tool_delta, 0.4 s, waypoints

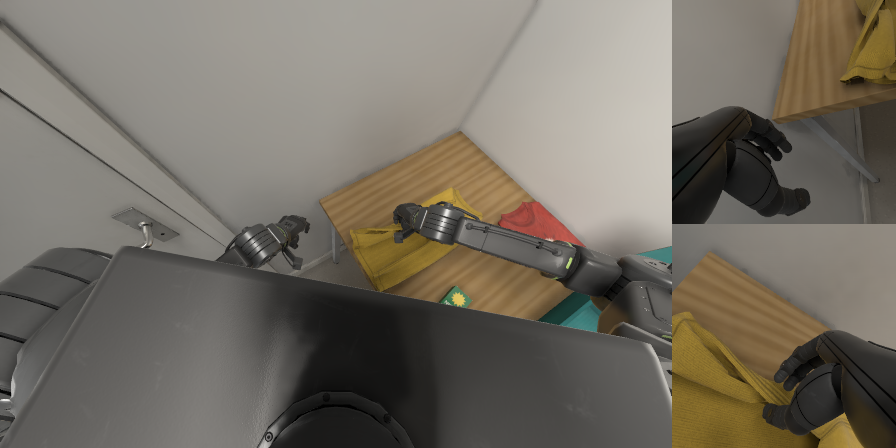R 185 595 257, 2 100 -10, -18 10 98, 22, tips 12 22 104, 18 57 105, 3 57 105, -10 58 102, -23 59 92. L -103 603 225, 0 100 0, -41 0 -91, 39, tips 13 -13 104, 18 -65 106, 3 -65 106, -11 -66 102, -23 -67 92. Base. Camera 1476, 0 91 41, 100 0 0

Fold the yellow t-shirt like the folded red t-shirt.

R610543524509501503503t500499500i500501500m500502500r500501500l500501500 L499500500500500500499t500500500i500500500m500500500l500500500 B500500500
